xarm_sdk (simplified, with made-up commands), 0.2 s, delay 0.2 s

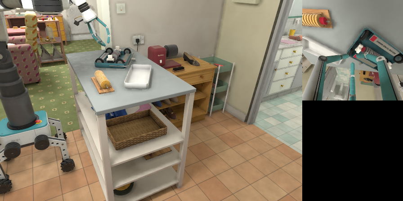R 566 -224 938, 41 -14 -90, 47 88 8, 28, tips 0 -21 200, 18 10 200, -18 10 200. Base. Camera 220 -1461 1245, 42 77 -49, 88 -47 2
arm.set_servo_cartesian([565.6, -224.1, 938.4, 174.8, 25.1, 149.5])
arm.set_gripper_position(138)
arm.move_thumb(0.0, -20.8, 199.7)
arm.move_index(17.8, 10.2, 199.5)
arm.move_middle(-17.9, 10.2, 199.5)
base.move(0.0, 0.0, 0.0)

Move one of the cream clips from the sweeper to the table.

arm.set_servo_cartesian([597.5, -202.9, 892.0, 179.9, 18.4, 148.4])
arm.set_gripper_position(140)
arm.move_thumb(0.0, -20.8, 199.2)
arm.move_index(18.2, 10.3, 199.6)
arm.move_middle(-18.2, 10.3, 199.6)
base.move(0.0, -0.1, 0.0)
